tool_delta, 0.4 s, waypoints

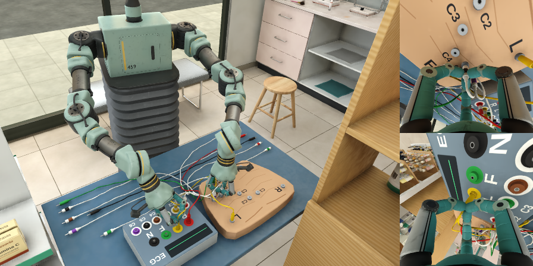R -43 831 610, 51 83 -23, -3 28 96, 1, tips 0 -9 133, 6 3 130, -8 6 134. L 111 855 763, -2 100 -2, 59 -1 -81, 6, tips 0 10 132, 11 -7 133, -8 -5 133. Base. Camera 929, 2 61 79, 100 -4 0

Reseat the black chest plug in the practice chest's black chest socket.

R502501502500500500499t500510494i493496495m512492490 L500500518500500500516t500477479i470518466m528517466 B500500500
